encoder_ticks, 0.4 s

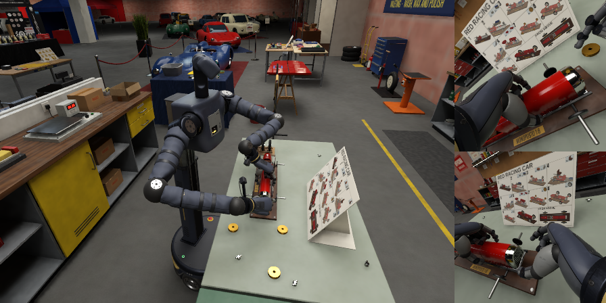R joints 29 69 -49 102 131 -35 -9, 475 -216 122, -21 79 -57, 96 27 2, 46, tips 15 5 124, 15 88 125, 6 43 74, -10 40 66, -21 39 59. L joints 76 3 -98 107 40 -105 118, 434 -68 105, 2 0 -100, -96 -27 -2, 43, tips 15 -7 124, 15 -86 126, 6 -44 68, -10 -42 59, -22 -41 54. Torso joints 758. Base. Camera 728 -1092 892, -39 78 -49, 90 43 -3
2377,2838,1486,3205,3538,1649,1946,46,15,5,124,15,88,125,6,43,74,-10,40,66,-21,39,59,2907,2083,937,3265,2507,854,3385,43,15,-7,124,15,-86,126,6,-44,68,-10,-42,59,-22,-41,54,758,0,0,2048

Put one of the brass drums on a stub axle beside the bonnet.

2376,2837,1486,3204,3538,1649,1944,46,15,5,124,14,89,125,6,43,74,-10,40,66,-21,39,59,2920,2084,939,3272,2521,852,3389,43,15,-7,124,15,-86,126,6,-44,73,-10,-41,64,-21,-39,59,760,0,0,2048
